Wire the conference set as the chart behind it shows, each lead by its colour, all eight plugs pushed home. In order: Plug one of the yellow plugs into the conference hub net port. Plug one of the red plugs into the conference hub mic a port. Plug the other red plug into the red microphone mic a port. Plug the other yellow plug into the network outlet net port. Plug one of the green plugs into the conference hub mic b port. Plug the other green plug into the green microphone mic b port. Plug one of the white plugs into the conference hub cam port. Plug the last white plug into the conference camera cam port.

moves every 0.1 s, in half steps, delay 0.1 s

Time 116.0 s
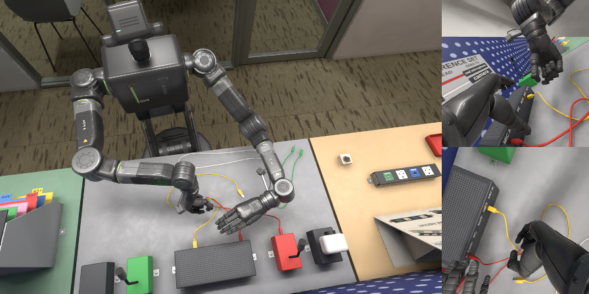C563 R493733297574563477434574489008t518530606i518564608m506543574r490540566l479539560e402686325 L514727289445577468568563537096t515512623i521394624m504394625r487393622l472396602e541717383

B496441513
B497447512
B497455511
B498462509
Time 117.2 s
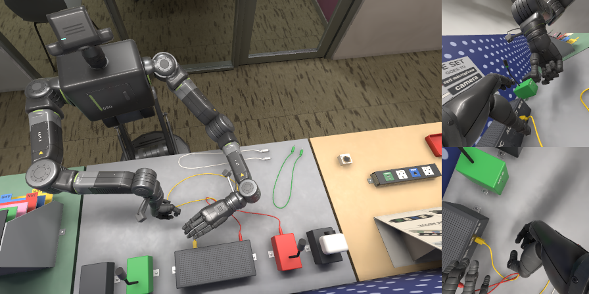C563 R467734293575563481434574485008t518530606i518564608m506543574r490540566l479539560e371686313 L488727285447577465566564541096t515512623i521394624m504394625r487393622l472396602e505717380

B500495501
B499494501
L498498502 B499494501
B499493502
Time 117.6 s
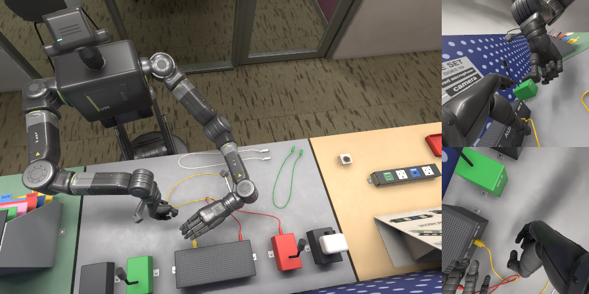C563 R464734292576563482435574485008t518530606i518564608m506543574r490540566l479539560e369686313 L486727285447577465566563541096t515512623i521394624m504394625r487393622l472396602e503717380

B500492502
B500491502
B500491502
B499491502
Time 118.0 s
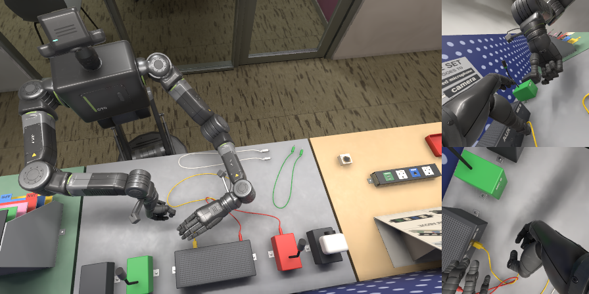C563 R462734292576563482435574485008t518530606i518564608m506543574r490540566l479539560e366686312 L483727284447577464565563541096t515512623i521394624m504394625r487393622l472396602e501717380

B499490503
B499489503
B499489503
B499489502
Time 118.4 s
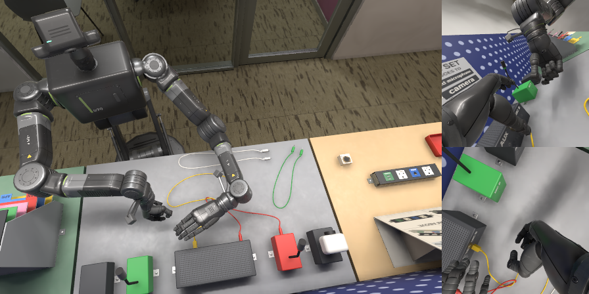C563 R459734291576563483435574484008t518530606i518564608m506543574r490540566l479539560e363686310 L480727284448577464565563542096t515512623i521394624m504394625r487393622l472396602e497717379

B499489502
B500489502
B500489503
B499489503
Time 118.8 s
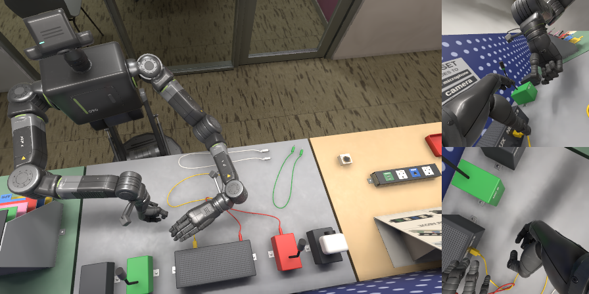C563 R455734290576563483435574484008t518530606i518564608m506543574r490540566l479539560e359686309 L476727283448577464565563542096t515512623i521394624m504394625r487393622l472396602e493717379

B499489503
B499489502
B499489502
B499490502
